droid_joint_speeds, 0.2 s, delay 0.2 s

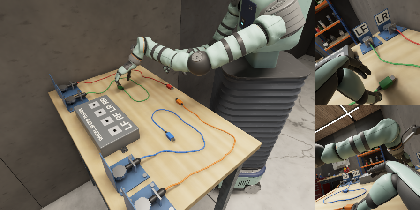R joints 20 12 -32 92 113 -43 -7, 401 91 89, -31 92 -25, 83 38 40, 81, tips 13 -10 103, 18 89 104, 3 90 105. L joints 63 21 -46 63 45 -93 124, 663 121 58, 21 -21 -96, -70 -71 0, 42, tips 13 -12 105, 18 -66 106, 4 -67 105. Torso joints 285. Base. Camera 437 946 546, 6 -79 -61, -100 -5 -3

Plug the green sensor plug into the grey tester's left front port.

[0.00, 0.00, 0.00, 0.00, 0.01, -0.01, 0.00, 0.00, 0.000, 0.000, 0.000, 0.000, 0.000, 0.000, 0.000, 0.000, 0.000, 0.00, -0.01, 0.00, -0.02, -0.01, 0.02, 0.00, 0.47, 0.000, 0.000, 0.000, 0.000, 0.000, 0.000, 0.000, 0.000, 0.000, 0.000, 0.000, 0.000, 0.00]
